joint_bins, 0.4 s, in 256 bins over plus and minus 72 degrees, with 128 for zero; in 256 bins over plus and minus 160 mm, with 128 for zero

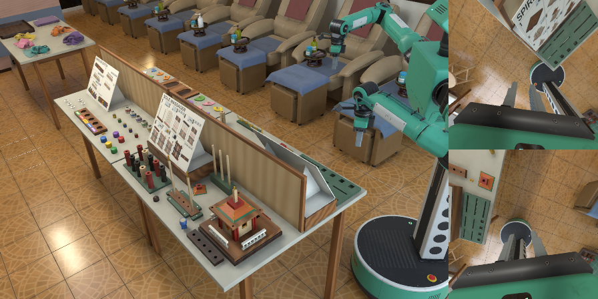R joints 133 71 -121 122 -74 92 -115, 452 -363 1283, 0 -1 -100, -30 -95 1, 34. L joints 99 73 -82 122 101 -102 34, 450 359 1278, -1 0 -100, -29 -96 1, 26. Torso joints 820. Base. Camera 787 1690 2166, 12 -81 -57, -99 -10 -7

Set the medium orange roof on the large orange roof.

128 128 128 129 128 128 128 79 128 129 128 129 128 128 128 61 128 191 55 129
